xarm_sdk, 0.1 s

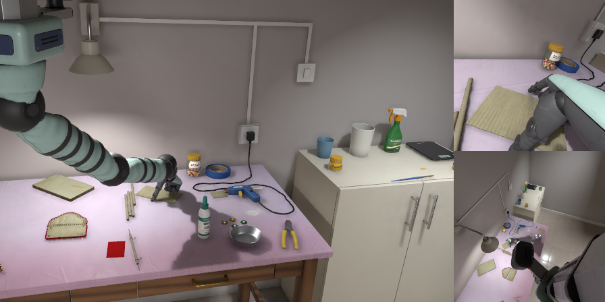R 681 -127 9, 8 35 -93, 96 -28 -2, 73, tips 15 -14 122, 26 105 125, 5 43 74, -11 40 66, -27 37 59. Base. Camera -862 -579 860, 92 12 -38, 15 -99 6
arm.set_servo_cartesian([681.3, -127.0, 8.5, -178.8, -21.1, 73.3])
arm.set_gripper_position(644)
arm.move_thumb(15.4, -13.7, 122.5)
arm.move_index(25.9, 104.8, 124.7)
arm.move_middle(5.0, 43.2, 74.4)
arm.move_ring(-11.3, 40.1, 66.1)
arm.move_little(-27.0, 37.2, 59.2)
base.move(0.0, 0.0, 0.0)

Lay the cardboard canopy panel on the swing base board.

arm.set_servo_cartesian([679.9, -125.6, 8.5, -178.8, -21.0, 73.3])
arm.set_gripper_position(620)
arm.move_thumb(15.4, -10.8, 123.5)
arm.move_index(25.8, 103.8, 124.7)
arm.move_middle(5.0, 43.2, 74.5)
arm.move_ring(-11.3, 39.9, 66.6)
base.move(-0.1, 0.1, 0.0)
